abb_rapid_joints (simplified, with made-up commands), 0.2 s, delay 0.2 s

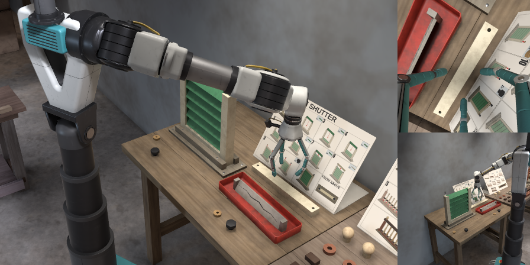R joints 56 64 -89 83 79 -61 46, 495 -508 92, -4 1 -100, 91 -41 -4, 80, tips 0 -47 200, 40 23 199, -40 23 199. Torso joints 512. Base. Camera -870 -965 1206, 71 42 -56, 52 -86 0
MoveAbsJ [56.4,63.8,-88.5,83.3,78.9,-61.5,46.0], v10, fine, tool0;
g_MoveTo 79.6;
Set_thumb [0.0,-46.5,199.5];
Set_index [39.9,22.9,199.3];
Set_middle [-40.0,23.0,199.3];
Set_torso [512.3];
Set_base [0.0,0.0,0.0];

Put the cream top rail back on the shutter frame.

MoveAbsJ [53.6,62.3,-88.9,79.7,76.9,-56.9,45.4], v80, fine, tool0;
g_MoveTo 79.8;
Set_thumb [0.0,-46.7,199.5];
Set_index [39.9,23.6,199.3];
Set_middle [-39.3,23.0,199.6];
Set_base [0.2,0.0,0.0];
